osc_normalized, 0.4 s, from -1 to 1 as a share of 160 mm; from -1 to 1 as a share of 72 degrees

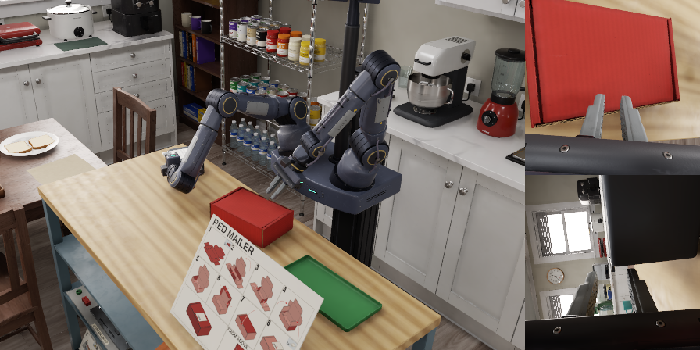R 513 -403 75, -31 -95 -9, 3 9 -100, 34. L 406 86 113, 44 -36 -82, -4 -92 38, 18. Base. Camera 1497 1282 1075, -58 -66 -48, -76 65 2

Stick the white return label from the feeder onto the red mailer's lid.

[-0.036, 0.010, -0.002, 0.000, 0.000, 0.000, 0.38, 0.000, 0.000, 0.000, 0.000, 0.000, 0.000, 0.67, 0.000, 0.000, 0.000]
